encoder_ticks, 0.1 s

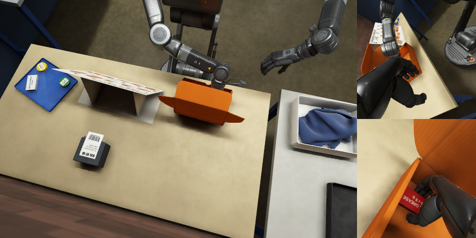R joints 67 -22 -93 55 30 -78 88, 470 222 818, 1 0 -100, 100 -5 1, 58, tips 15 11 124, 21 84 126, 4 84 125, -13 83 121, -27 81 110. L joints 61 103 -65 109 132 -73 -94, 292 430 992, 17 0 -99, 0 100 0, 52, tips 15 -14 124, 21 -80 125, 4 -81 125, -12 -81 121, -27 -83 109. Torso joints 306. Base. Camera 879 159 1818, -31 -9 -95, -24 97 -2
2814,1796,986,2668,2392,1157,3052,58,15,11,124,21,84,126,4,84,125,-13,83,121,-27,81,110,2745,3225,1309,3288,3552,1222,973,52,15,-14,124,21,-80,125,4,-81,125,-12,-81,121,-27,-83,109,306,0,0,2048

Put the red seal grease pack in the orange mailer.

2814,1796,986,2667,2392,1158,3051,59,15,11,124,21,83,126,4,85,124,-13,82,121,-27,83,110,2744,3225,1309,3288,3552,1222,973,52,15,-13,124,21,-79,125,4,-81,125,-12,-82,121,-27,-84,109,306,0,0,2048
